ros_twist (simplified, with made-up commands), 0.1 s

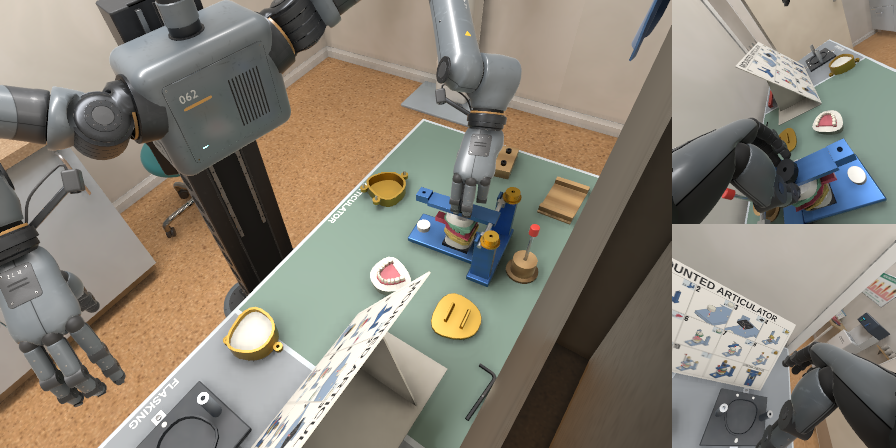R 469 -379 309, -1 0 -100, 98 -17 -1, 96, tips 17 -13 122, 29 106 123, 6 107 125, -18 107 121. L 533 234 139, 1 -2 -100, -51 86 -3, 35, tips 17 -21 124, 26 -73 125, 6 -72 124, -13 -40 67. Base. Camera 888 -260 766, -57 34 -75, 63 77 -14

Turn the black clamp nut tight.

right_twist: {linear: {x: 0.000, y: 0.000, z: 0.000}, angular: {x: 0.00, y: 0.00, z: 0.00}}
right_gripper: {position: 0.096}
right_thumb: {thumb_x: 0.000, thumb_y: 0.000, thumb_z: 0.000}
right_index: {index_x: 0.000, index_y: 0.000, index_z: 0.000}
right_middle: {middle_x: 0.000, middle_y: 0.000, middle_z: 0.000}
right_ring: {ring_x: 0.000, ring_y: 0.000, ring_z: 0.000}
left_twist: {linear: {x: -0.002, y: -0.004, z: 0.006}, angular: {x: 0.04, y: 0.00, z: 0.86}}
left_gripper: {position: 0.035}
left_thumb: {thumb_x: 0.000, thumb_y: 0.000, thumb_z: 0.000}
left_index: {index_x: 0.000, index_y: 0.000, index_z: 0.000}
left_middle: {middle_x: 0.000, middle_y: 0.000, middle_z: 0.000}
left_ring: {ring_x: 0.000, ring_y: 0.000, ring_z: 0.000}
cmd_vel: {linear: {x: 0.000, y: 0.000}, angular: {z: 0.00}}
